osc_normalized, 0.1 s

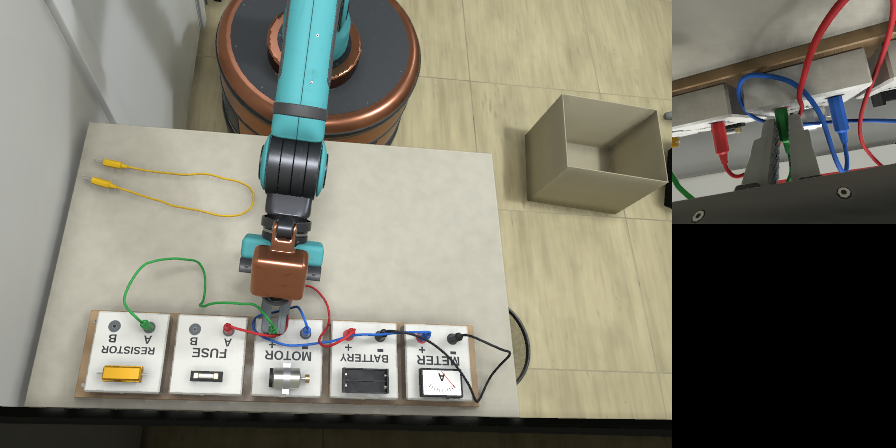R 863 243 62, 84 25 -48, -29 96 0, 10. Camera 983 293 789, -38 -3 -92, -37 92 12

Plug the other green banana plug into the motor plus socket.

[0.000, 0.000, 0.003, 0.000, 0.000, 0.000, 0.54]
